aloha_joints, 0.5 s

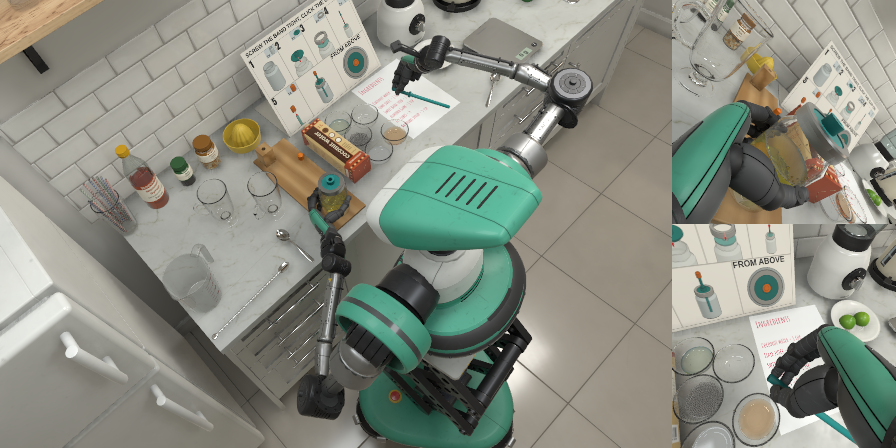R joints 59 101 -47 114 80 -62 78, 464 -442 1080, 22 40 -89, 66 -73 -16, 4, tips 15 35 124, 23 55 125, 7 54 125, -10 42 56, -22 41 51. L joints 18 33 -54 121 -26 -25 143, 429 -86 989, 22 -97 -8, -97 -22 1, 72, tips 16 -5 124, 21 -91 126, 4 -92 125, -12 -93 122, -27 -91 109. Torso joints 283. Base. Camera -221 459 2229, 40 -33 -85, -77 -63 -12
[0.319, 0.573, -0.936, 2.115, -0.458, -0.438, 2.501, 0.75, 0.016, -0.005, 0.124, 0.021, -0.091, 0.126, 0.004, -0.092, 0.125, -0.012, -0.093, 0.122, -0.027, -0.091, 0.109, 1.022, 1.760, -0.828, 1.989, 1.403, -1.088, 1.365, 0.05, 0.015, 0.035, 0.124, 0.023, 0.055, 0.125, 0.007, 0.054, 0.125, -0.010, 0.042, 0.056, -0.022, 0.041, 0.051, 0.283, 0.000, 0.000, 0.000]

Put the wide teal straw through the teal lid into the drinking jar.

[0.320, 0.573, -0.937, 2.114, -0.455, -0.438, 2.502, 0.60, 0.016, -0.044, 0.118, 0.020, -0.073, 0.126, 0.005, -0.081, 0.124, -0.012, -0.088, 0.122, -0.026, -0.087, 0.110, 1.174, 1.850, -0.917, 2.142, 1.759, -0.805, 1.264, 0.00, 0.016, 0.054, 0.117, 0.022, 0.047, 0.122, 0.005, 0.044, 0.120, -0.011, 0.042, 0.056, -0.021, 0.041, 0.052, 0.284, 0.000, 0.000, 0.000]
